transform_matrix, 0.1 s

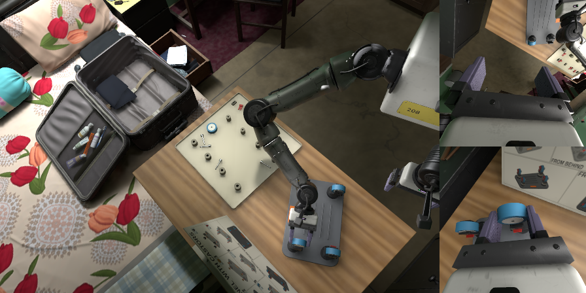R 544 -215 118, 83 23 -50, 27 -96 0, 49. L 369 -18 465, 0 0 -100, 0 -100 0, 94. Base. Camera 753 -222 1299, -31 -33 -89, -48 87 -15
right matrix: 0.483 0.267 0.834 0.544 0.131 -0.964 0.232 -0.215 0.866 -0.003 -0.500 0.118; gripper: 0.049
left matrix: 1.000 0.000 -0.001 0.369 0.000 -1.000 0.000 -0.018 -0.001 0.000 -1.000 0.465; gripper: 0.094
base: 0.000 0.000 0.000

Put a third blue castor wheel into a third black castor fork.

right matrix: 0.487 0.262 0.833 0.544 0.129 -0.965 0.228 -0.216 0.864 -0.003 -0.504 0.114; gripper: 0.039
